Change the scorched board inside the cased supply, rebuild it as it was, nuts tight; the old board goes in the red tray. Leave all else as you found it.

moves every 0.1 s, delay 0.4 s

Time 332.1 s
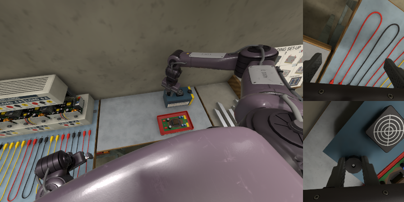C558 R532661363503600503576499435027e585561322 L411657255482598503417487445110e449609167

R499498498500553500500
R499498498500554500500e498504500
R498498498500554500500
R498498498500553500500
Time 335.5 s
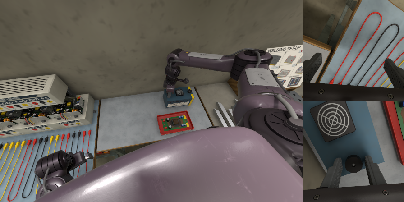C558 R531661363504600499496499400040e583564323 L411657255482598504417487445110e450609167

R499499500500448500500
R499499499500448500500
R499499499501448500500
R500500498501448500500
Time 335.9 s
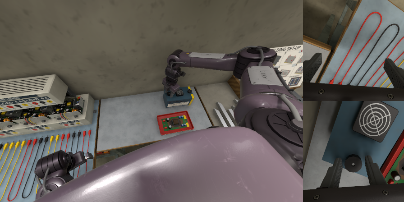C558 R531661363503600502568500427040e584561323 L411657255482598504417487445110e449609167

R500499498500449500500e500491501
R499499499500448500500
R499499499500448500500
R499499499500448500500
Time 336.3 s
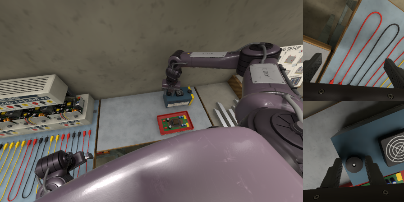C558 R531661363500600504600500496040e585559323 L411657255482598504417487445110e450609167

R500499499500452500500
R500498499500470500500
R500499498
hold
